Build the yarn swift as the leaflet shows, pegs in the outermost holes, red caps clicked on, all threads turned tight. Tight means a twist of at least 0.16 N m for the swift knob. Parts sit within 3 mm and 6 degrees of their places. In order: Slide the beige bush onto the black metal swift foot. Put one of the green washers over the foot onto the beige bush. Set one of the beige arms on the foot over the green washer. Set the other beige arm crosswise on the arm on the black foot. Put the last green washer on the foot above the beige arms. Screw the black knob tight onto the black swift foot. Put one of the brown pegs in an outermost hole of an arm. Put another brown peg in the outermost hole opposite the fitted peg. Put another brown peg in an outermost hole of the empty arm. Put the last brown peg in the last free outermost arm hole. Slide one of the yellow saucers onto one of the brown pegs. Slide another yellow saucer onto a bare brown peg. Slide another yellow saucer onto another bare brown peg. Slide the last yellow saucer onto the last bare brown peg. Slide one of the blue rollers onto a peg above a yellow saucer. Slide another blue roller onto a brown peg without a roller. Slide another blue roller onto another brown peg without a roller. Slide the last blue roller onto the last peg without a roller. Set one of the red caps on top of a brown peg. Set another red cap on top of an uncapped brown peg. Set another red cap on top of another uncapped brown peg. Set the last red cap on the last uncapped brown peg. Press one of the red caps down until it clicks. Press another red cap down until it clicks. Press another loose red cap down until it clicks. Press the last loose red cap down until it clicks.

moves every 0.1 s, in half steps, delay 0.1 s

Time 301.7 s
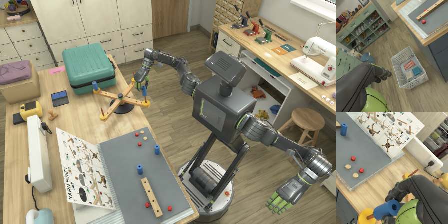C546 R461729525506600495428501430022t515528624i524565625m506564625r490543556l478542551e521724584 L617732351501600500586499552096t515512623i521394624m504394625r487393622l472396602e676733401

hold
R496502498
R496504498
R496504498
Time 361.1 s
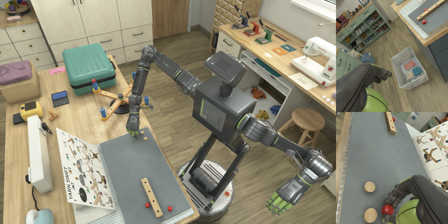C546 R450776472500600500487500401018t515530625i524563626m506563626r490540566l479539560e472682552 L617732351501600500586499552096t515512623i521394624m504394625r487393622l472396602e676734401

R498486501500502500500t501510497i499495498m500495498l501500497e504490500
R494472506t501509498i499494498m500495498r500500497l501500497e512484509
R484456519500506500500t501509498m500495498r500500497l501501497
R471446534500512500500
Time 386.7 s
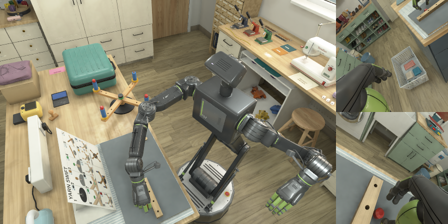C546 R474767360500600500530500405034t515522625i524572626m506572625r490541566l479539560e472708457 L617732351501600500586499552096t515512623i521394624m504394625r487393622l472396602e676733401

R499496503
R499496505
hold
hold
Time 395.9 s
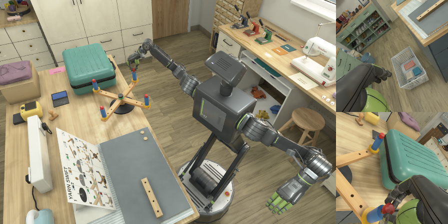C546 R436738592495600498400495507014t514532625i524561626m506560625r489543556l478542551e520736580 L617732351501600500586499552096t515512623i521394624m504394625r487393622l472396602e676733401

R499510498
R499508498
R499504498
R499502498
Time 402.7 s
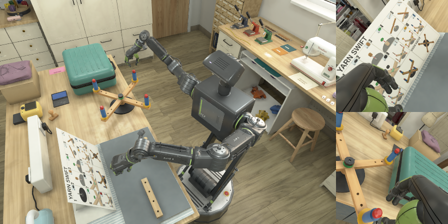C546 R435728592501600500404501473030t515524625i524569626m506570626r490540566l479539559e512727583 L448729383501600500600499495028t515475624i524432625m506432626r490460566l479461560e548687373

R502496476501496502500 B500493494
R499498471 B499492493
R499498468498496501500 B499491492
R502498468 B499490491
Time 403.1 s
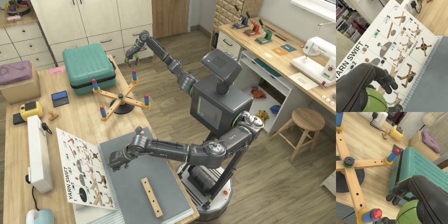C546 R435727591500600501404500473030t515524625i524569626m506570626r490540566l479539559e512728587 L445729388501600500600499493028t515475624i524432625m506432626r490460566l479461560e544687376

R500498465500496500500 B499489490
R500496461500496500500 B499489490
R498496459500496500500e491506496 B499488489
R499498456500494500500 B499487488
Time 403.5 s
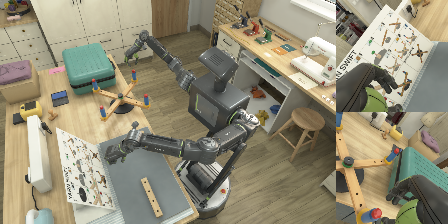C546 R435727591500600500404500473030t515524625i524569626m506570626r490540566l479539559e512730593 L439729397501600500599499490028t515475624i524432625m506432626r490460566l479461560e537687383

R498498454 B499486488
R500498453498496501500 L503496501 B499486488
R500496451498494501500 B499486487
R499498449499494498500 B499485486
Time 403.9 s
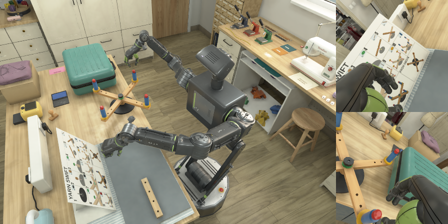C546 R435727591500600500404500473030t515524625i524569626m506570626r490540566l479539559e512730599 L433729406501600500599499486028t515475624i524432625m506432626r490460566l479461560e531687387

R498496447500494500500 B499484486
R497498445500494500500e486502497 B498484486
R497498445500494500500 B498484485
R499496444498494501500 B499484485
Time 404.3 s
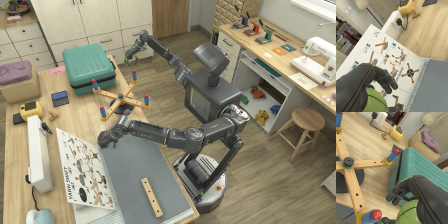C546 R435728591500600500404501473030t515524625i524569626m506570626r490540566l479539559e512730608 L426729419501600500598499482028t515475624i524432625m506432626r490460566l479461560e522687397

R500496442498494501500 B499483485
R497498441500494500500 B499483485
R498498443500494500500 B498483485
R498496443500494500500 B498483485
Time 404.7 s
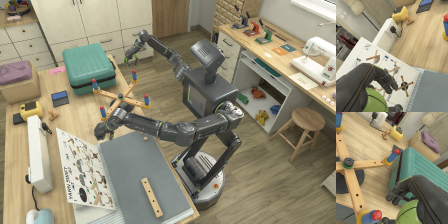C546 R435727591500600500404500473030t515524625i524569626m506570626r490540566l479539559e512728618 L419729432501600500597499477028t515475624i524432625m506432626r490460566l479461560e514687406

R500496442500492500500e477494497 B499483484
R498498443498492501500 B499483484
R498498443498494501500 B498483485
R498498443500494500500 B498483486
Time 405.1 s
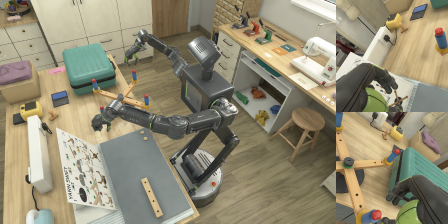C546 R435728591500600500404500472030t515524625i524569626m506570626r490540566l479539559e510726627 L413729446501600500596499472028t515475624i524432625m506432626r490460566l479461560e506687415

R499496444500494500500 B499484485
R499496444500494500500 B499484485
R499498444500494500500 B499484486
R499498449500494500500 B499485487
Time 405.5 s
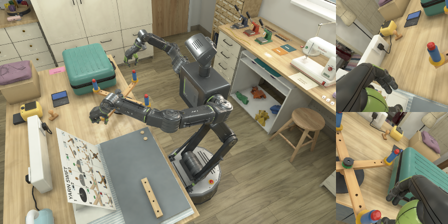C546 R435727591500600500404500472030t515524625i524569626m506570626r490540566l479539559e509723633 L408729458501600500595499469028t515475624i524432625m506432626r490460566l479461560e501687422

R499496452498494501500e475490497 B499485486
R499496449498496501500 B499486487
R499496452500496500500 B499486488
R498498454500494500500 B498487488
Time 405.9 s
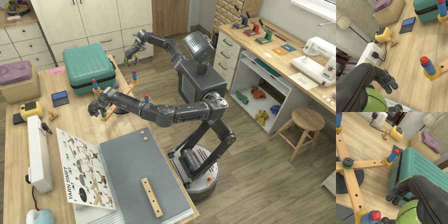C546 R434727591500600500404500472030t515524625i524569626m506570626r490540566l479539559e506720641 L404729470501600500594499465028t515475624i524432625m506432626r490460566l479461560e495687430

R499498456 B498487488
R501498460500496500500 B499488489
R501496462500496500500 B500489490
R499496463498496501500 B499490491
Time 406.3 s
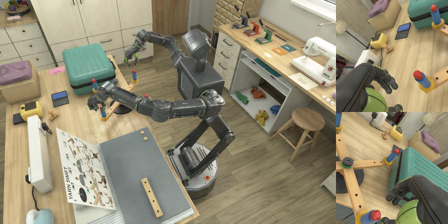C546 R435727592501600500404501473030t515524625i524569626m506570626r490540566l479539559e504716648 L401729481501600500592499461028t515475624i524432625m506432626r490460566l479461560e491687438

R500498465499496503500 B499490491
R503498470501496502500 B499491492
R502496473 B500492493
R501496474500498500500 B500493494
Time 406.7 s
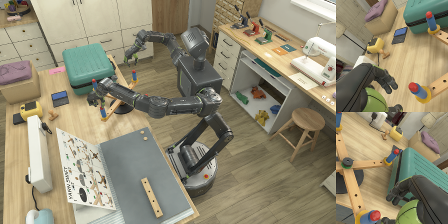C546 R435728592500600500404500472030t515524625i524569626m506570626r490540566l479539559e502712652 L398729489501600500591499459028t515475624i524432625m506432626r490460566l479461560e487687443

R500498477 B500494495
R500498481500498500500 B499495495
R502496485 B499496496
R503496489 B500497497
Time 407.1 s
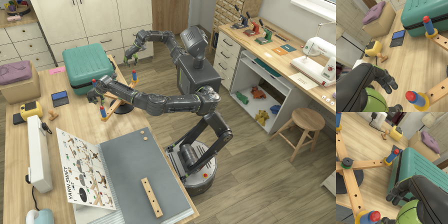C546 R434728592500600500404500472030t515524625i524569626m506570626r490540566l479539559e500710655 L397729494501600500590499457028t515475624i524432625m506432626r490460566l479461560e485687447

R503498493 B500498498
R501498495
R502498496500498500500
hold
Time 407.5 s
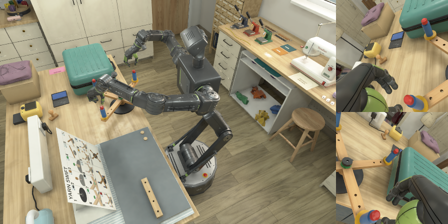C546 R434727592500600500404500473030t515524625i524569626m506570626r490540566l479539559e499709656 L396729496501600500590499457028t515475624i524432625m506432626r490460566l479461560e484687448

hold
hold
R509508499t500504500i500494500m500496500 L503510505t500496500i500503500m500504500
R513518499t500506500i500493500m500495500 L503522510t500494500i500504500m500505500
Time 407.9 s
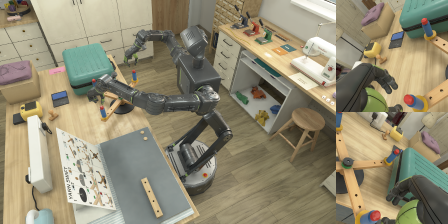C546 R435727592500600500404500472030t515524625i524569626m506570626r490540566l479539559e499709656 L396729496501600500590499457028t515475624i524432625m506432626r490460566l479461560e484687448

R512522500i500492500m500494500 L503526510i500504500m500506500
R506522499t500505500i500492500m500494500 L504522502t500495500i500504500m500506500
R503518498t500505500i500492500m500494500 L503516498t500496500i500504500m500506500
R503512498t500505500i500492499m500494500 L502512496t500496500i500504500m500506500
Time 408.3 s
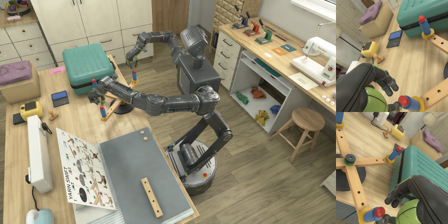C546 R436733592500600500404500472014t515531625i524559626m506562626r490540566l479539559e503711657 L396735497501600500590499457015t515468625i524437625m506439626r490460566l479461560e483690448

R503508498t500505500i500493499m500494500 L503510498t500495500i500505500m500506500
R502504499t500505500m500494500 L504506500t500495500i500505500m500506500
R502502499t500505500m500494500 L503502498t500495500i500505500m500506500
R503504501t500505500m500495500 L503502498t500495500i500505500
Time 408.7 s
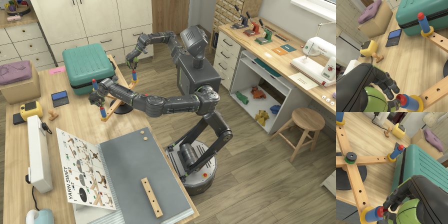C546 R436735592500600500404500472002t515536625i524551626m506555626r490540566l479539559e503712657 L396737498501600500590499457004t515463625i524442625m506446626r490460566l479461560e483691448

R503506498t500504500m500499500 L503506498t500495500i500505500
R503506498t500506498i499497499m500497498r500500499 L503508498t500498499i500503500m500501499
R503508498t501510496i498495498m500495497r500500497l500501498 L503510498t500494498i499502499m500503498r500500499l500500499
R503512498t500507497m500496498 L503514498m500502499r500500497l500500497
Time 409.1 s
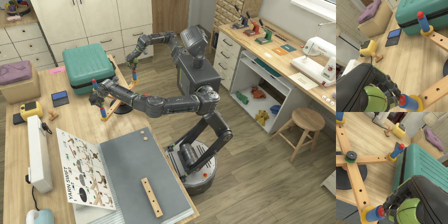C546 R436737592500600500404500472000t515541624i524551625m506551625r490540566l479539559e504712657 L396738497501600500590499457000t515459625i524448625m506450625r490460566l479461560e483691447

R502516499i499495499r500500497l501500497 L502518499t500492498i499502499m500504499
R503520501r500500497l501501498 L502522499r500500497l501500497
R503522501r500501498l500501498 L502526499r500499498l501499498
R502524499 L502528499r500499498
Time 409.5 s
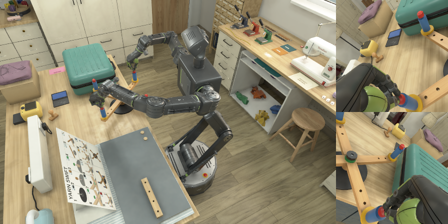C546 R436737592499600500404499472000t515541624i524550626m506549624r490541562l479540556e505712657 L397739497500600500590501457000t515458625i524447625m506453624r490460562l479461556e483692448

Lt500492497
L499530498
hold
hold
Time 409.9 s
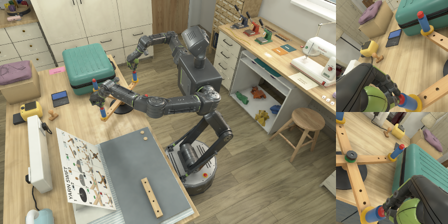C546 R436738592498600499404498472000t515541624i524550626m506549624r490541561l478540555e505712657 L397739498499600500590501457000t515458624i524447625m506454623r490459561l479460555e483692448

hold
hold
hold
hold
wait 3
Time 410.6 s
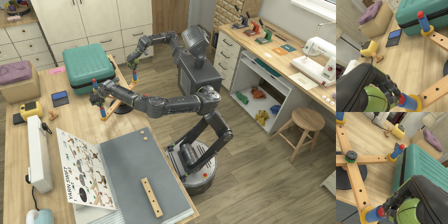C546 R436738592498600499404498472000t515542624i524550626m506549624r490541561l478540555e505712657 L397739498499600500590501457000t515458624i524447625m506454623r490459561l479460555e483692448

hold
hold
hold
hold
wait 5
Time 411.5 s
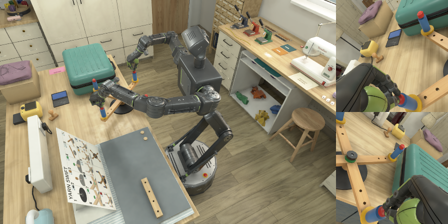C546 R436738592498600499404498472000t515542624i524550626m506549624r490541561l478540555e505712657 L397739498499600500590501457000t515458624i524447625m506454623r490459561l479460555e483692448

hold
hold
hold
hold
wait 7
